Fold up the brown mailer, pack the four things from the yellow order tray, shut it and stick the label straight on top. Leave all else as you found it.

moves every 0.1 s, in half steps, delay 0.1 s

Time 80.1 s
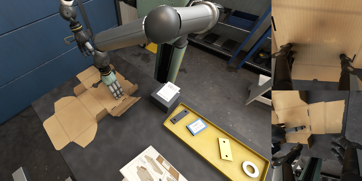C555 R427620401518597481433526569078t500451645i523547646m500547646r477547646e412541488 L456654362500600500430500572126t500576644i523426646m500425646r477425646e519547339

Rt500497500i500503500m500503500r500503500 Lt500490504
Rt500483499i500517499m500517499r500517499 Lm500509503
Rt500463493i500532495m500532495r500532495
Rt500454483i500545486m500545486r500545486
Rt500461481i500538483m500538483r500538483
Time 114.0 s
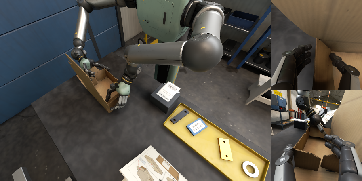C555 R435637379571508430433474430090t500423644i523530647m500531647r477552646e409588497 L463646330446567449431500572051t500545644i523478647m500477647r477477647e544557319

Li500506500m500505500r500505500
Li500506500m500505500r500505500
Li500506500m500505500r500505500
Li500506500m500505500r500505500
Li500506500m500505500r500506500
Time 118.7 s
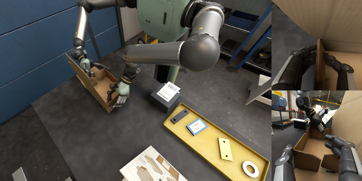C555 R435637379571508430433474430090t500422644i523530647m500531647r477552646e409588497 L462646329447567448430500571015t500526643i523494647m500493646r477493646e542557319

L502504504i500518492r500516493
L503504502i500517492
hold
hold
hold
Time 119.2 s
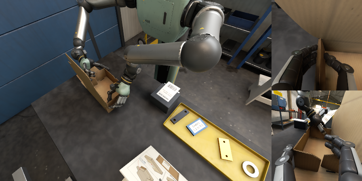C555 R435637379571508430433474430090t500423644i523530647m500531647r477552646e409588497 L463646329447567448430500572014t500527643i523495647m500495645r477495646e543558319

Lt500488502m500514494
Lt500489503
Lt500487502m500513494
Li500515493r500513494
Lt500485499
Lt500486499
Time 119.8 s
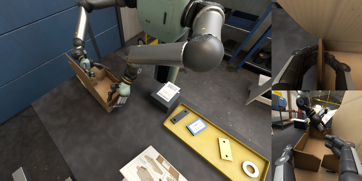C555 R435637379571508430433474430090t500423644i523530647m500531647r477552646e409588497 L463646329446567448431500572014t500528648i523497647m500496646r477496646e544557319

hold
hold
hold
L500504503506500505500
L500502503513500512500
L502502501516498515500
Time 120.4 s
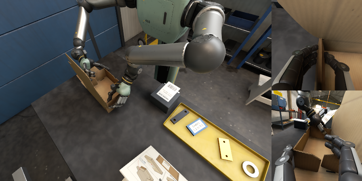C555 R435637379571508430433474430090t500423644i523530647m500531647r477552646e409588497 L463646329445567450431497572014t500528649i523497647m500496646r477496647e547558318

L502500501516500515500
L500500503518500516500
L499498504518500516500t500486498
L499498504512500511500t500486499i500509495
Lt500486500i500507496m500510495r500515493
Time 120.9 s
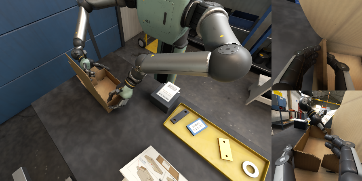C555 R435637379571508430433474430090t500423644i523530647m500531647r477552646e409588497 L464646328437566459432479570014t500529650i523502645m500498645r477494647e562562313

Li500505497m500509495
hold
Lt500486499r500516492
hold
hold
L496498505508498509500
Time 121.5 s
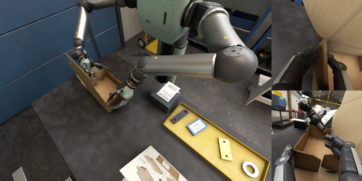C555 R435637379571508430433474430090t500423644i523530647m500531647r477552646e409588497 L464646329435565461433475570013t500529652i523502645m500498645r477494647e564562312

L498498503515498514500
L499498502517498518500
L498498503518498519500i500504498
L498498503515500516500i500502499e534516495
L496496505513500512500i500502499m500507496r500519491
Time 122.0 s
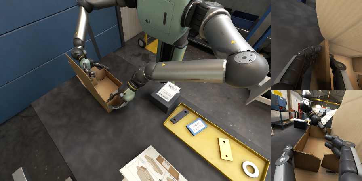C555 R435637379571509430433474430090t500423644i523530647m500531647r477552646e409588497 L464646328428562467436461566013t500530653i523506643m500499645r477492648e574566311

L496496505510498510500
Lm500506497
Lr501521490
hold
hold
L494498508494500495500
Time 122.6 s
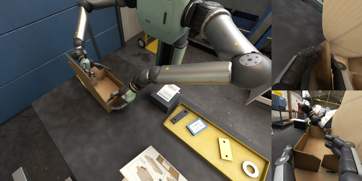C555 R435637379571508430433474430090t500423644i523530647m500531647r477552646e409588497 L464646328426560470438455564013t500530653i523507642m500499644r477491648e577567311

L494498508485500486500
L494498508482500481500
L493500510480500480500i500502499r500519491
L493502510479498479500i500504498r500517492
L493502510478500476500i500506497
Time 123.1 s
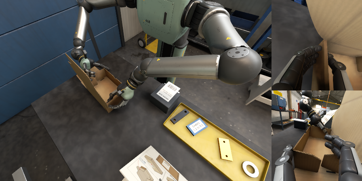C555 R436637379571508430433474430090t500422644i523530647m500531647r477552646e409588497 L464646328434564461433473570012t500529653i523504643m500499645r477494647e565562312

L491504508478500476500t500488498i500508496r500513493e401478531
L491508508478500476500r499511494
L491508508478500476500
L494510508483500477500
L495512506489500484500
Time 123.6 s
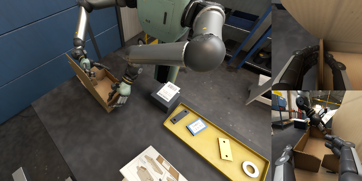C555 R436637379571509430433474430090t500423644i523530647m500531647r477552646e409588497 L463645329447566447430502572012t500528653i523499645m500498645r477498645e543557319

hold
L496512505499500494500
hold
hold
L498510503509502502500
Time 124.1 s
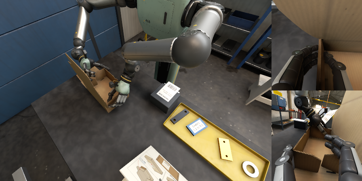C555 R436637379570508430433474430090t500423644i523530647m500531647r477552646e409588497 L463645329450565443430509571012t500528653i523497646m500498645r477499645e537556322

L498508503514502508500
L499506502516502512500
L498504503518502513500
L498504503516500512500
L496502505514500511500
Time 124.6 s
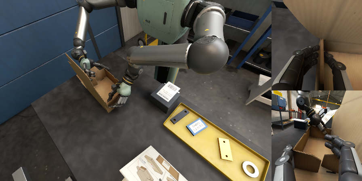C555 R436637379571508430433474430090t500423644i523530647m500531647r477552646e409588497 L464646329444566450430494572011t500528653i523500645m500499645r477498645e549558317

hold
L496500505503502502500i500509496
hold
L495500506502500501500i500508496
hold
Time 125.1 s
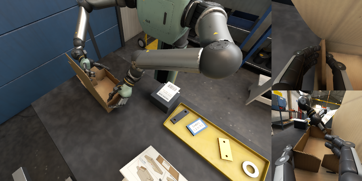C555 R436637379571508430433474430090t500422644i523530647m500531647r477552646e409588497 L464646329440566455431487571011t500528653i523502644m500499644r477497645e555560315

Lr500511495
L495502506500500500500
L495504506493500492500
L494506508486500485500
L493508510482500481500
L493510510480500480500
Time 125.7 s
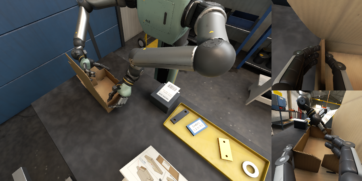C555 R436637379570509430433474430090t500422644i523530647m500531647r477552646e409588497 L464646329444567451430494572011t500528653i523501645m500499644r477498645e549559317

L494514508485500484500
L495518506491500488500
L496522505
L496526505
hold
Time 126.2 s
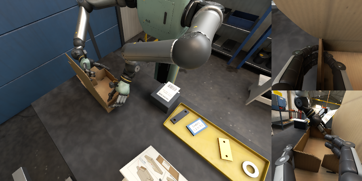C555 R436637379570508430433474430090t500423644i523530647m500531647r477552646e409588497 L463646329450565443430509571011t500527652i523498646m500499645r477500644e538558322

hold
hold
L496514505506502499500t500495499i500506497m500503498r500504498
L496506505509502504500t500499500i500501500m500501500r500501500
L498502506510502507500t500501500i500499500m500499500r500500499
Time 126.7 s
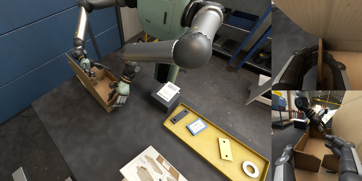C555 R435637379570508430433474430090t500423644i523530647m500531647r477552646e409588497 L463646329450566444430508571011t500527652i523498646m500498645r477499644e539558321

L496498505508502506500r500500499
L495496506505500504500t500501499i500500499m500500499r500501499
Lt500501499i500500499r500502499
L495498506502502501500t500503498i500497499m500497499r500499499
L495498506t500497495i500493499m500492500r500493499
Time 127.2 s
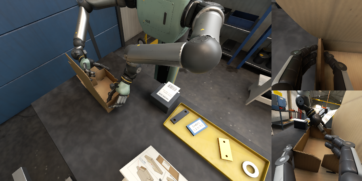C555 R435637379571508430433474430090t500423644i523530647m500531647r477552646e409588497 L463646330447567448430500572018t500530652i523494647m500494646r477494646e543558319

Lt500493493i500488499m500487500r500488500
Lt500492492i500485499m500483500r500484500
Lt500495492i500488500m500487500r500485500
Lt500496494i500495501m500494501r500493501
L503500500t500496496m500500501r500500501
